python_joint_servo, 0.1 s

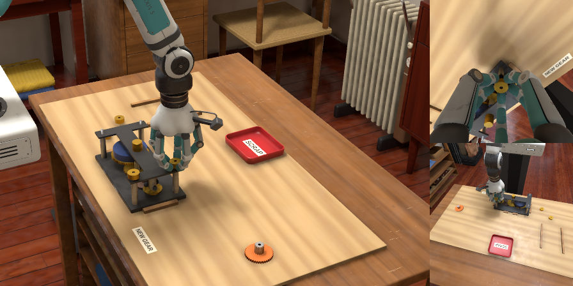R joints 3 31 125 0 24 -170, 475 -23 868, 0 0 -100, -97 23 0, 26, tips 0 -21 146, 19 -5 146, 13 16 147, -12 17 146, -20 -7 147. Torso joints 724. Base. Camera -70 -1248 1748, 39 75 -53, 89 -46 1
arm.servo_j([0.057, 0.540, 2.185, -0.004, 0.416, -2.963])
arm.gripper.move(0.026)
arm.move_thumb(0.000, -0.021, 0.146)
arm.move_index(0.019, -0.005, 0.146)
arm.move_middle(0.013, 0.016, 0.147)
arm.move_ring(-0.012, 0.017, 0.146)
arm.move_little(-0.020, -0.007, 0.147)
torso.move(0.724)
base.move(0.000, 0.000, 0.000)

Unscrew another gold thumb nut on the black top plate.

arm.servo_j([0.057, 0.539, 2.185, -0.004, 0.416, -2.961])
arm.gripper.move(0.035)
arm.move_thumb(0.000, -0.025, 0.146)
arm.move_index(0.024, -0.007, 0.146)
arm.move_middle(0.016, 0.021, 0.146)
arm.move_ring(-0.015, 0.020, 0.146)
arm.move_little(-0.025, -0.008, 0.146)
